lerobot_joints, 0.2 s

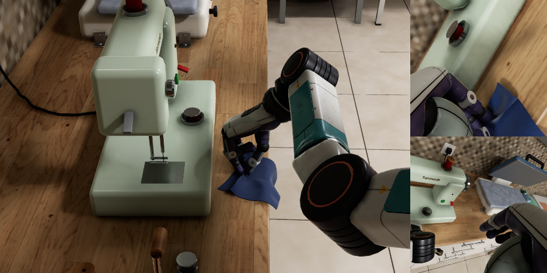R joints 120 30 -77 102 -96 100 -110, 482 -45 461, 0 0 -100, 100 0 0, 93, tips 15 -10 122, 21 103 119, 4 105 123, -13 105 119, -28 101 98. L joints 59 7 -59 61 10 -92 67, 650 86 16, -10 18 -98, -86 -50 0, 0, tips 15 -38 123, 25 -51 120, 8 -51 124, -8 -28 67, -17 -30 58. Torso joints 481. Camera -1 705 704, 64 -52 -57, -65 -76 -3
{"right_j1.pos": 119.8, "right_j2.pos": 30.3, "right_j3.pos": -77.3, "right_j4.pos": 101.7, "right_j5.pos": -95.8, "right_j6.pos": 99.6, "right_j7.pos": -110.0, "right_grip.pos": 100, "right_thumb_x.pos": 14.9, "right_thumb_y.pos": -9.7, "right_thumb_z.pos": 122.0, "right_index_x.pos": 21.3, "right_index_y.pos": 103.4, "right_index_z.pos": 119.1, "right_middle_x.pos": 3.9, "right_middle_y.pos": 105.1, "right_middle_z.pos": 122.9, "right_ring_x.pos": -12.5, "right_ring_y.pos": 105.4, "right_ring_z.pos": 119.5, "right_little_x.pos": -28.4, "right_little_y.pos": 101.5, "right_little_z.pos": 98.4, "left_j1.pos": 58.6, "left_j2.pos": 7.0, "left_j3.pos": -58.6, "left_j4.pos": 61.1, "left_j5.pos": 10.3, "left_j6.pos": -92.3, "left_j7.pos": 67.1, "left_grip.pos": 0, "left_thumb_x.pos": 14.9, "left_thumb_y.pos": -37.5, "left_thumb_z.pos": 122.5, "left_index_x.pos": 25.0, "left_index_y.pos": -50.8, "left_index_z.pos": 120.0, "left_middle_x.pos": 7.5, "left_middle_y.pos": -50.9, "left_middle_z.pos": 124.2, "left_ring_x.pos": -7.8, "left_ring_y.pos": -28.0, "left_ring_z.pos": 67.0, "left_little_x.pos": -16.6, "left_little_y.pos": -30.4, "left_little_z.pos": 58.1, "t1.pos": 481.1}

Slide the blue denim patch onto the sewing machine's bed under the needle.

{"right_j1.pos": 119.8, "right_j2.pos": 30.3, "right_j3.pos": -77.3, "right_j4.pos": 101.5, "right_j5.pos": -95.8, "right_j6.pos": 99.6, "right_j7.pos": -110.1, "right_grip.pos": 100, "right_thumb_x.pos": 14.8, "right_thumb_y.pos": -9.7, "right_thumb_z.pos": 122.0, "right_index_x.pos": 21.3, "right_index_y.pos": 103.4, "right_index_z.pos": 119.1, "right_middle_x.pos": 3.9, "right_middle_y.pos": 105.1, "right_middle_z.pos": 122.9, "right_ring_x.pos": -12.6, "right_ring_y.pos": 105.3, "right_ring_z.pos": 119.5, "right_little_x.pos": -28.4, "right_little_y.pos": 101.5, "right_little_z.pos": 98.4, "left_j1.pos": 58.5, "left_j2.pos": 7.0, "left_j3.pos": -59.1, "left_j4.pos": 61.2, "left_j5.pos": 9.5, "left_j6.pos": -92.5, "left_j7.pos": 67.6, "left_grip.pos": 0, "left_thumb_x.pos": 18.3, "left_thumb_y.pos": -63.5, "left_thumb_z.pos": 110.4, "left_index_x.pos": 21.3, "left_index_y.pos": -41.4, "left_index_z.pos": 116.4, "left_middle_x.pos": 4.7, "left_middle_y.pos": -36.4, "left_middle_z.pos": 116.9, "left_ring_x.pos": -7.9, "left_ring_y.pos": -28.2, "left_ring_z.pos": 64.0, "left_little_x.pos": -16.2, "left_little_y.pos": -30.6, "left_little_z.pos": 56.8, "t1.pos": 480.9}
